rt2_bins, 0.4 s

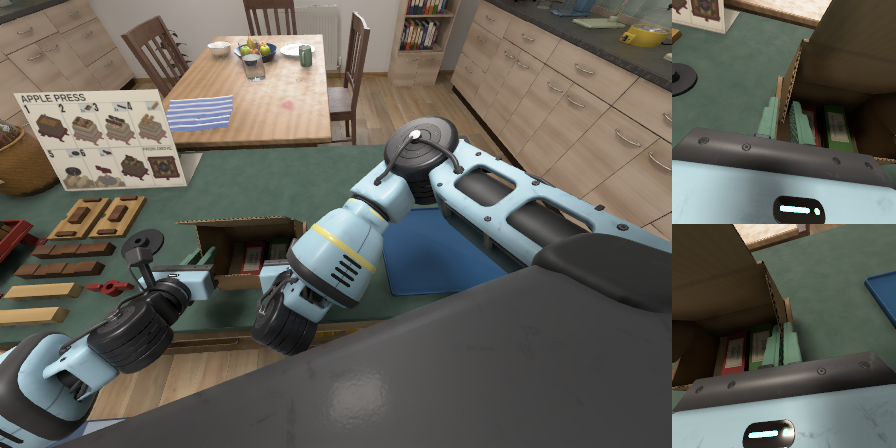R 454 -25 131, 85 -22 -48, -25 -97 0, 3. L 509 173 132, 85 -25 -47, -29 -96 -3, 18. Base. Head -19 54. Camera 185 -24 576, 56 -19 -81, -32 -95 0

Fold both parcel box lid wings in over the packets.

0 128 128 128 128 128 128 245 108 139 144 133 132 123 214 128 128 128 128 128
